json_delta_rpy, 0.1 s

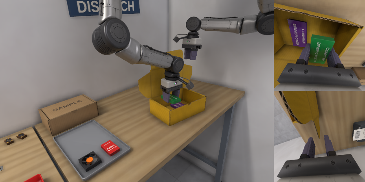R 255 -95 1100, -13 8 -99, 79 61 -6, 30. L 56 21 948, 4 4 -100, -62 79 0, 49. Base. Camera -725 72 1321, 91 14 -39, 12 -99 -6

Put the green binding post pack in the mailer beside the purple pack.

{"left": {"position": {"x": 1.0, "y": 0.9, "z": -21.2}, "grip": 0.51}}
